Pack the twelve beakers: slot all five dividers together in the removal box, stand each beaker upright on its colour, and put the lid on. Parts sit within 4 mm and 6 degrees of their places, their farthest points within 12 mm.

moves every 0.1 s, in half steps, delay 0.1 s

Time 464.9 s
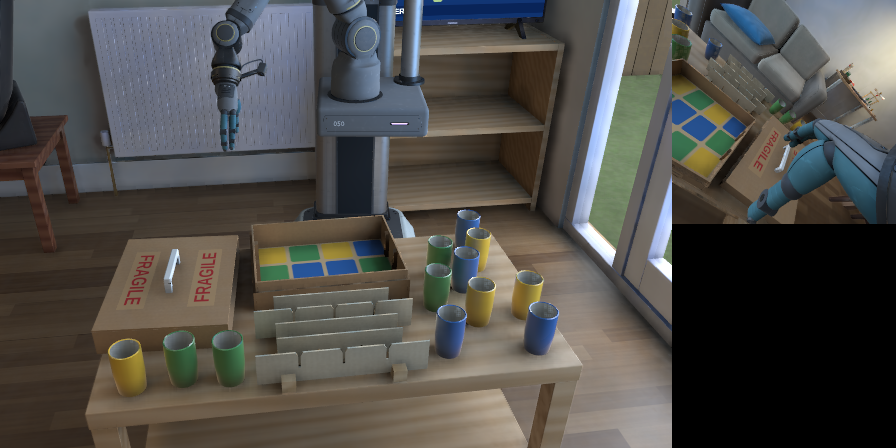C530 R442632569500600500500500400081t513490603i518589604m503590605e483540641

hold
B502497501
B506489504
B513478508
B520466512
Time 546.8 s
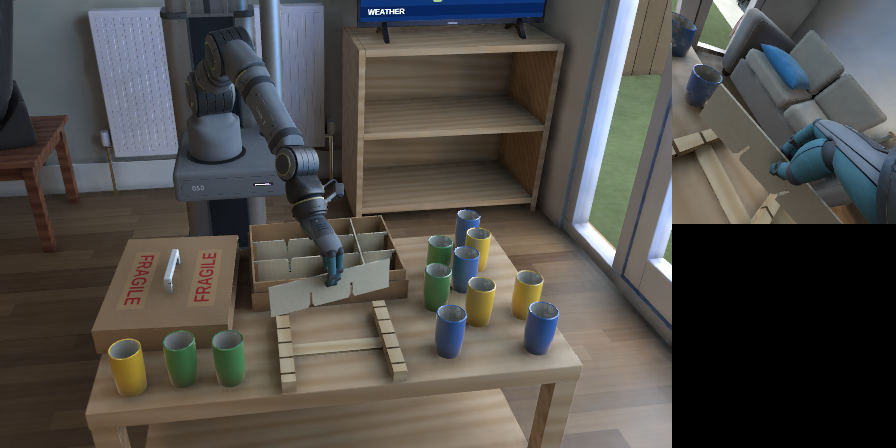C530 R496664481504600493544493411000t513534604i517545605m504545605e445584565

R468496583500454500500
R466500587502452499500
R466500587502452499500
R466500587502452499500
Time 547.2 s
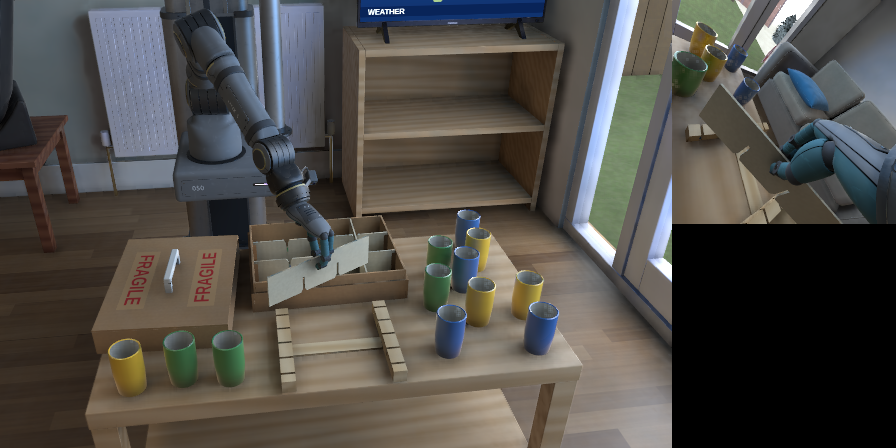C530 R491664495505600494566492426000t513534604i517545605m504545605e430577566

R466498587502454499500
R466500587502454499500
R466500587502454499500
R466500587502452499500
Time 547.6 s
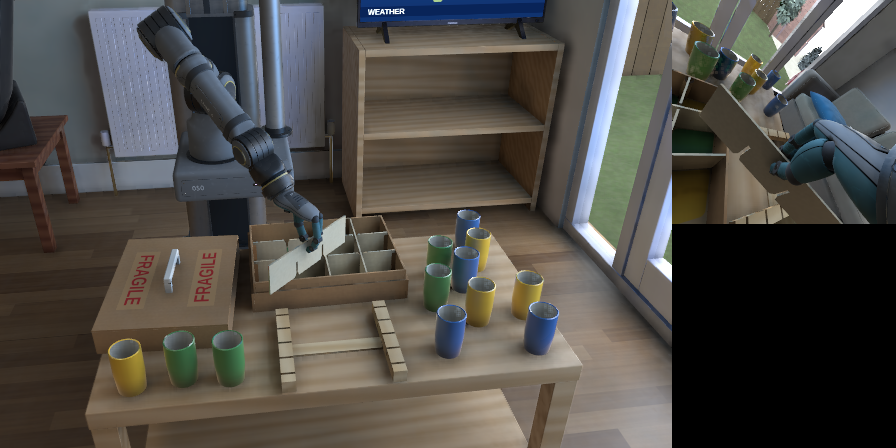C530 R485664510506600496584493446000t513534604i517545605m504545605e412576568

R467498586502452499500
R467498586502452499500
R468498583502454499500
R468502579502454499500
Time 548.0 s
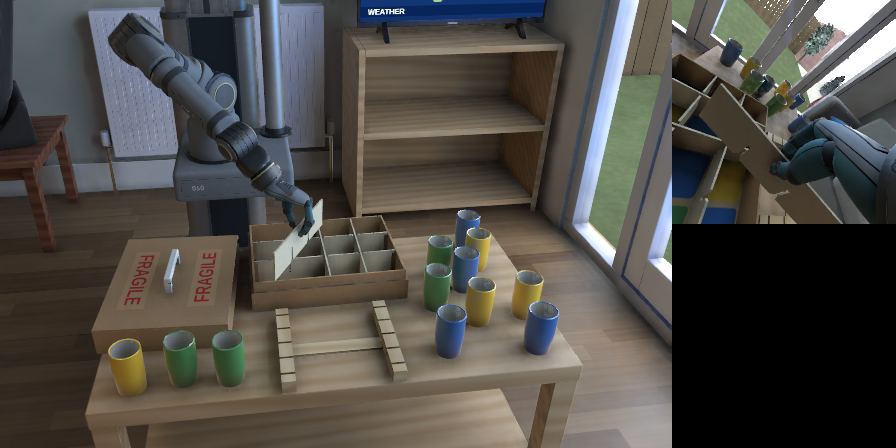C530 R479664524507600497595493471000t513534604i517545605m504545605e397580570

R472506573502454499500
R474512565502456499500
R479516556502458499500e453552501
R482528545502462499500
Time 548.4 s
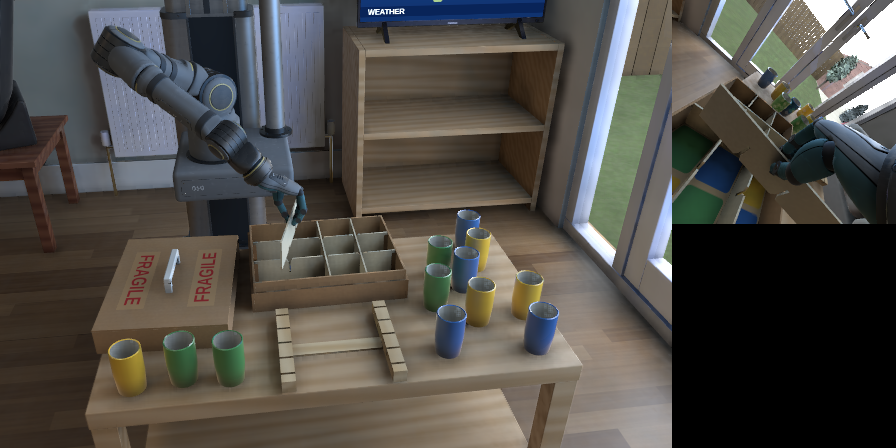C530 R475665537508600499600492497000t513534604i517545605m504545605e386586572

R486536534502466499500
R491530522
R496516511500488500500
hold
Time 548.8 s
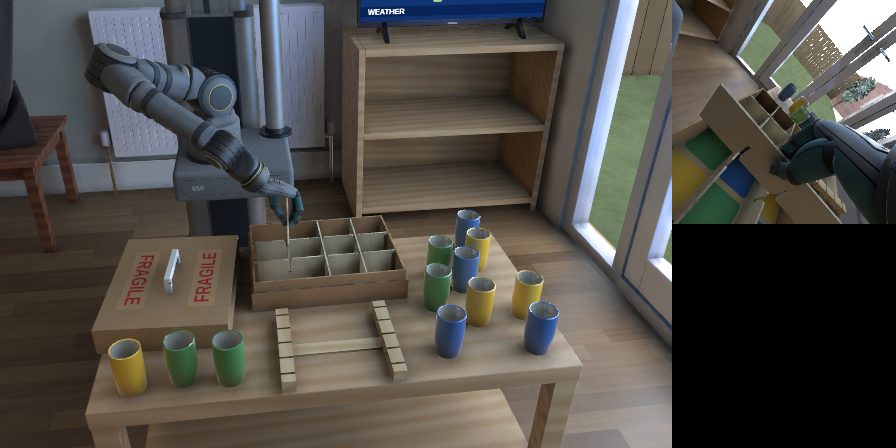C530 R472670542508600501599492514000t513534604i517545605m504545605e381595571

Rt500512496
R499500498
hold
R499500498502500499500
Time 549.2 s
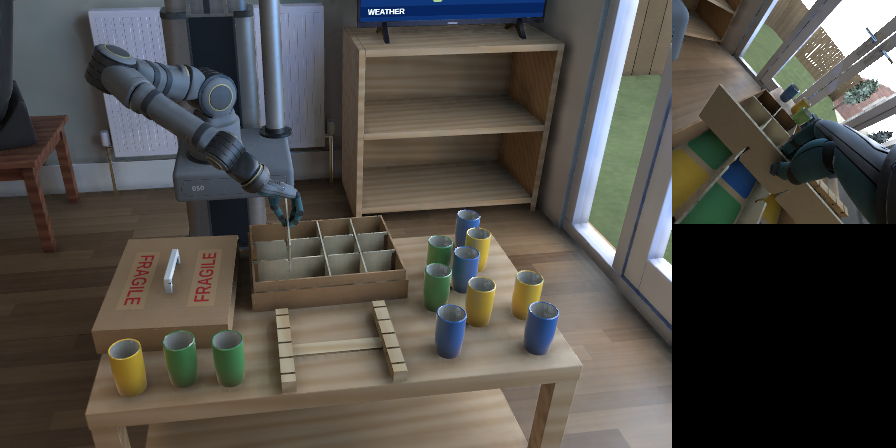C530 R472670542508600501598492515000t513534604i517545605m504545605e381595571

R498500496505496497500
R497502495507492496500
R496504493509490495500
R496512493509492495500
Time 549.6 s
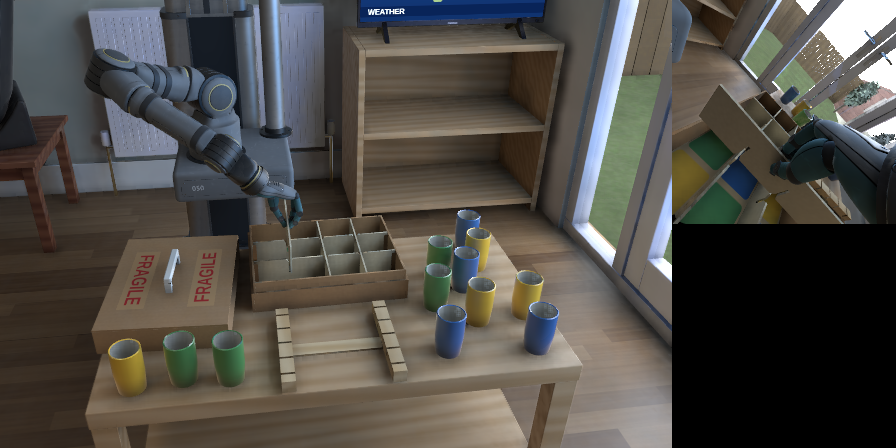C530 R472671542509600504598490518000t513534604i517545605m504545605e380597570

R497524495
R499530494
R500522491
R503512492496500500500
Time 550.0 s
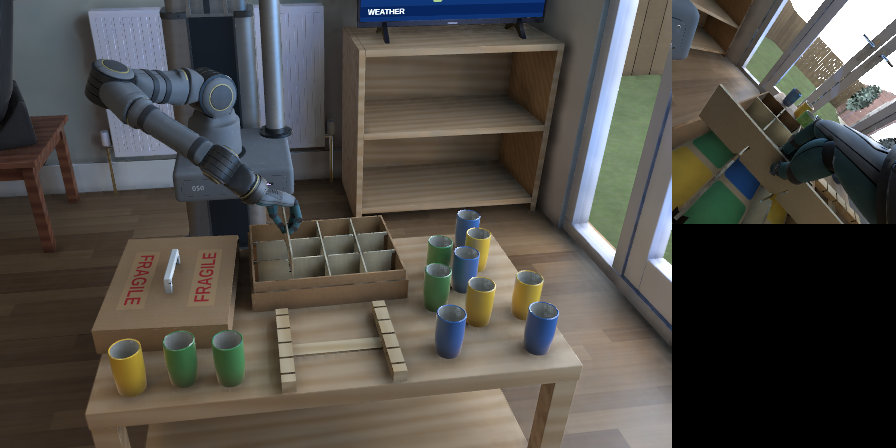C530 R472674541511599507597488520000t513534604i517545605m504545605e380602568

R501506497491500500500
R499508503488500499500
R497510508490500498500
R497508508492500497500
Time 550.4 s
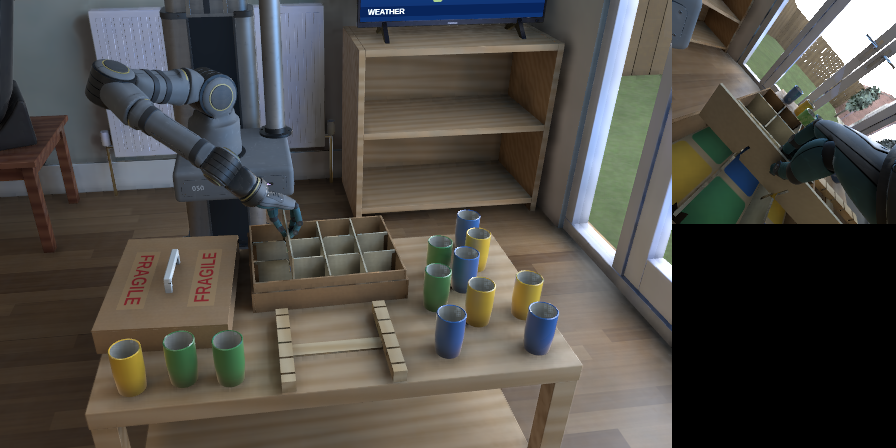C530 R472676541511599503597489521000t513534604i517545605m504545605e380602568

hold
hold
hold
R500500500499502503500
R499504498
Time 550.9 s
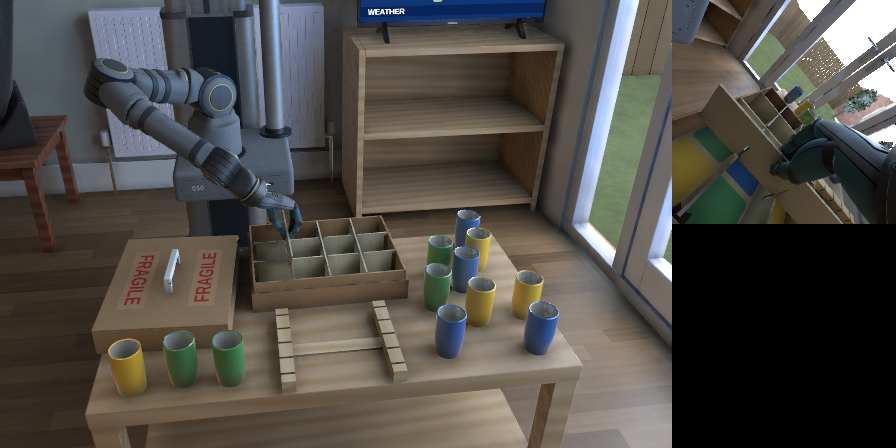C530 R472677541512599500597488521000t513534604i517545605m504545605e379602569

R499518498
R499532498
R500542500
R500542500
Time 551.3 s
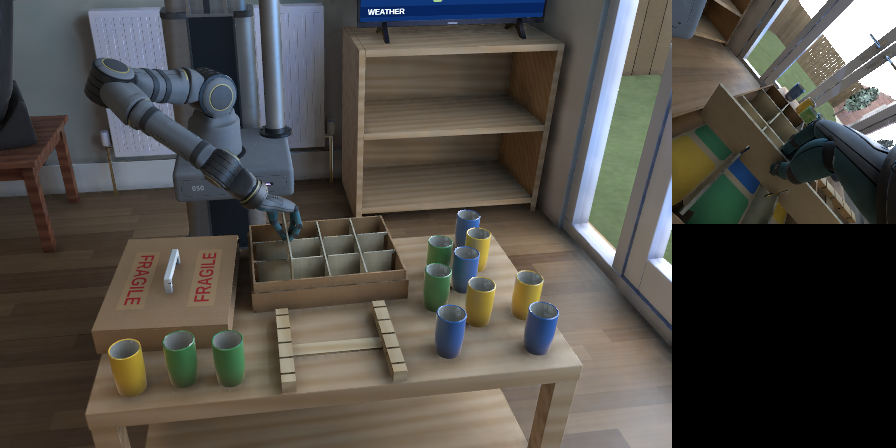C530 R472679541511599500597490520000t513534604i517545605m504545605e380602568

R501532502
hold
hold
R500502500
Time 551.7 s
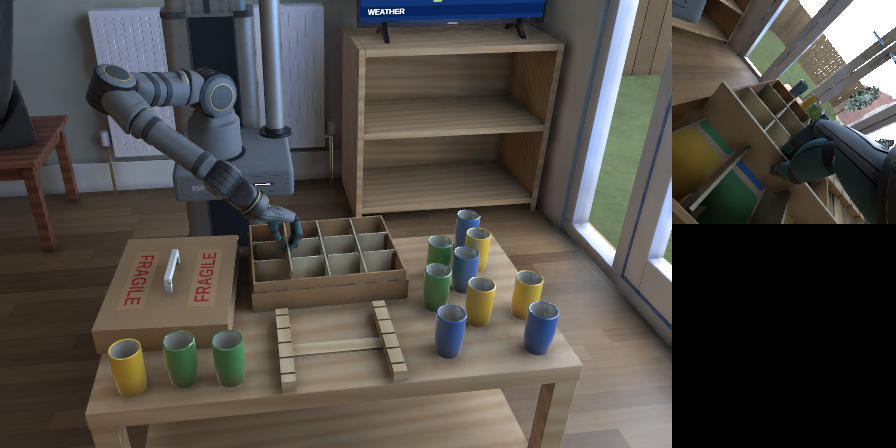C530 R472685541511599500597490520000t512534604i517545605m504545605e381605566

hold
hold
R500508500t503518492i500487495m500493497
R500518500t504525488i499483492m500491496
R500528500t504525487
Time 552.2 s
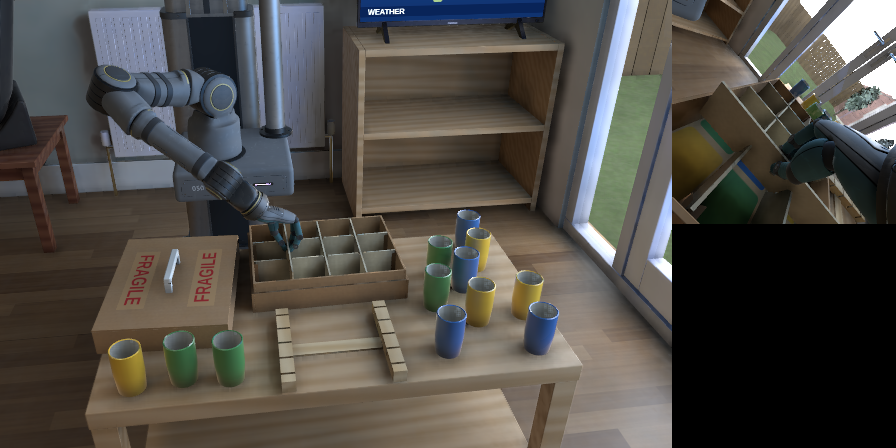C530 R472685541511599500597489520000t513535604i519545605m503545605e381605566

R499534503i497484492
R498532501
R498528501i498483492
R500520500t503524488i499482491
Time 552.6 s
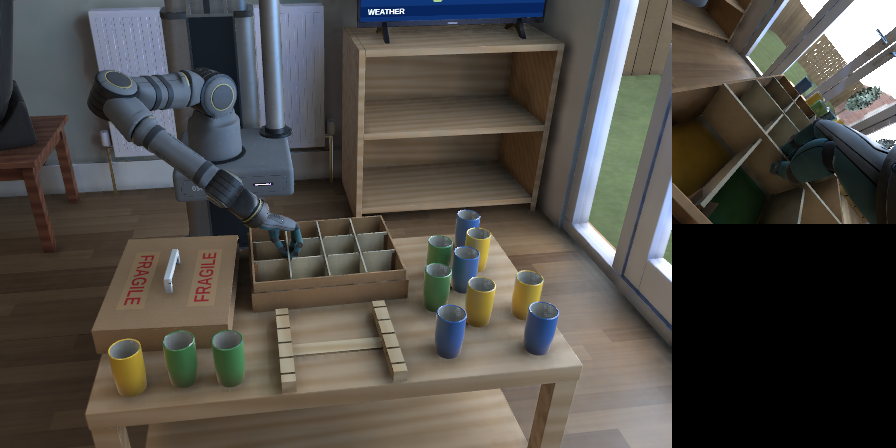C530 R472691541511599500597490520000t513536604i517545605m502545605e382607565

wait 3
R500506500t501513495i499491496m501496498
R500504500t501500500i501500500m500499500
R499502498500500500500t500499500i500501500m500501500
R499496498t500499500i500502500m500502500
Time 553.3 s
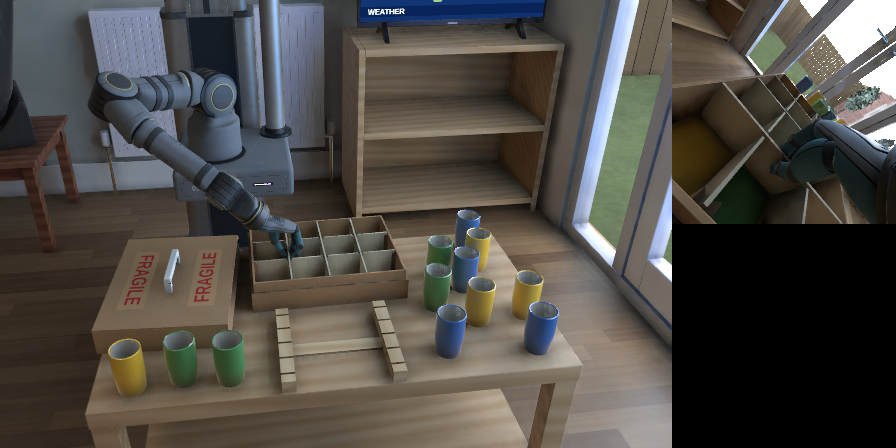C530 R472691541511599499597489520000t513534604i519546606m502545605e382608565

R500478500t500499500i500502500m500503500
R499456498500502500500t500498500i500502500m500503500
R493428486501512502500t500491500i500508500m500508500
R485416470501526502500t500486500i499513500m500512500
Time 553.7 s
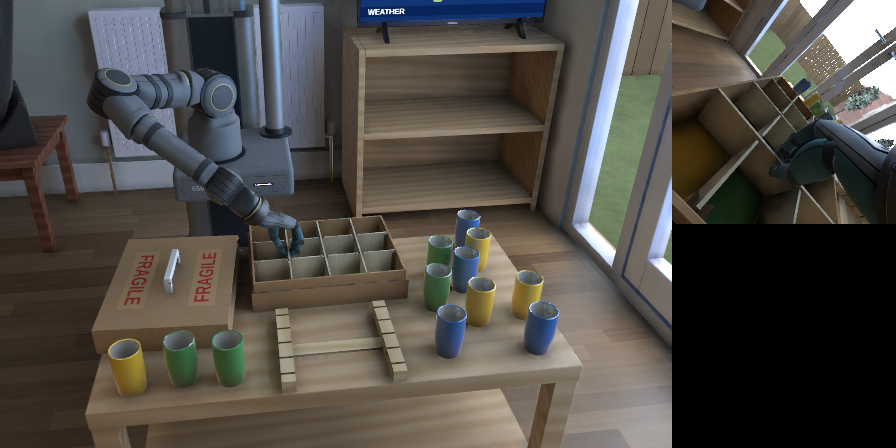C530 R472687541511599499597489520004t513532605i518549606m502549605e381607565

R475428450504536503500t500482500i499516500m501513500
R467450434504542503500t500481500i500518500m501514500
R457474414504544503500t500481500i500518500m501516500
R449486398502546504500t500485500m501516500
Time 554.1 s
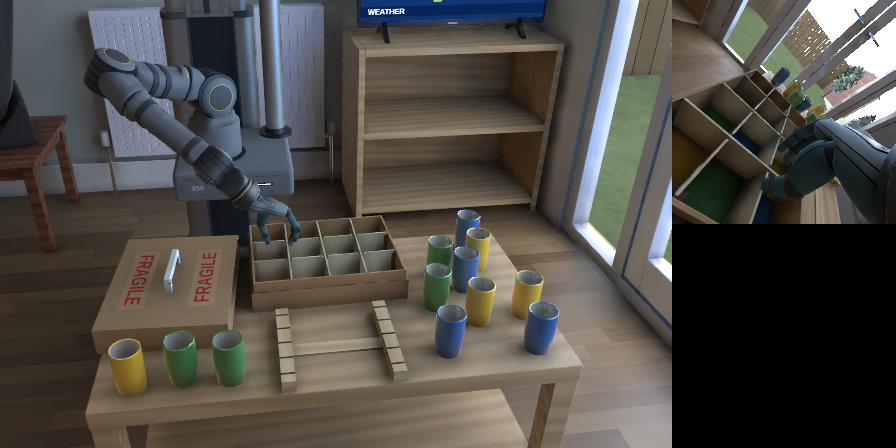C530 R468676533509600499600491500041t513512605i518568606m503564605e380597570

R442494386502546504500
R437496380502546504500e506506490
R438498377502546504500e512510483
R435500376502546504500i500501500e517508480
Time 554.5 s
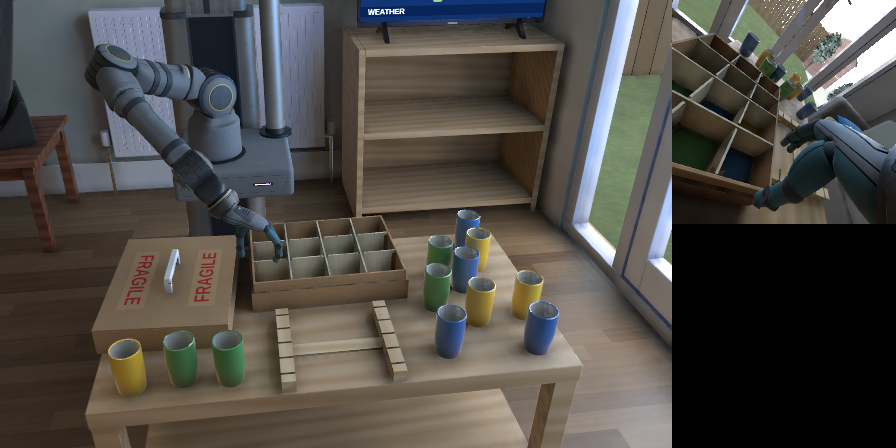C530 R458675514507600498596493473065t513500605i518577606m504578605e381595571

R437500375502548504500e528502475
R437500375502548504500e532506470
R437498375502546504500e537510466
R437498375500546504500e539518462
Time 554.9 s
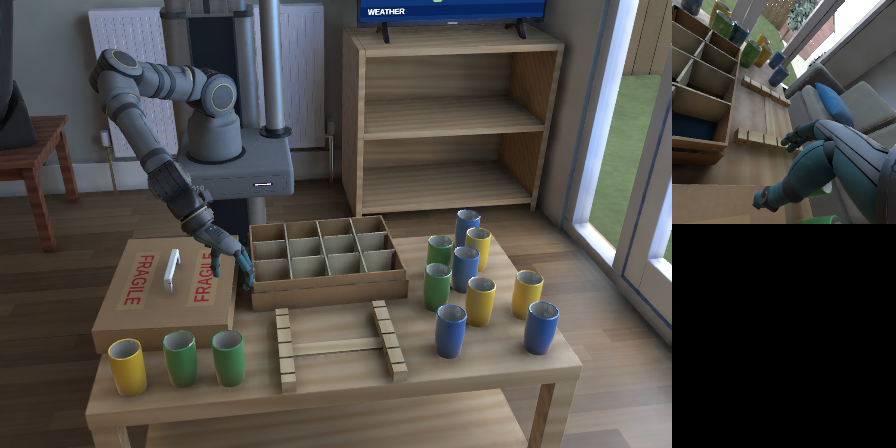C530 R448675493505600499585496448065t513500605i518578606m504578605e384597567

R438498377500546504500
R439500380500548504500
R444502389503548505500
R453504403503544505500
